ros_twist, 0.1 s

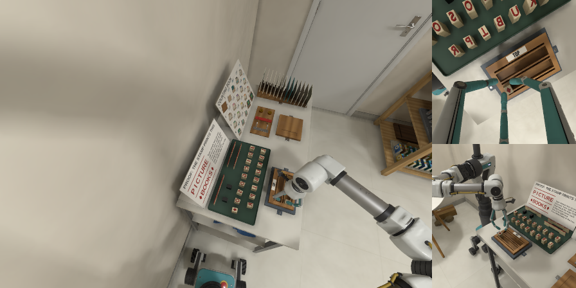R 500 -248 77, 7 -2 -100, 37 -93 4, 32, tips 0 -23 200, 19 11 199, -20 12 200. Camera 186 4 936, 53 12 -84, 20 -98 -1

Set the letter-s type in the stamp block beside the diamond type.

twist: {linear: {x: 0.014, y: 0.218, z: -0.011}, angular: {x: 0.00, y: -0.05, z: -0.10}}
gripper: {position: 0.033}
thumb: {thumb_x: 0.000, thumb_y: 0.000, thumb_z: 0.000}
index: {index_x: 0.000, index_y: 0.000, index_z: 0.000}
middle: {middle_x: 0.000, middle_y: 0.000, middle_z: 0.000}
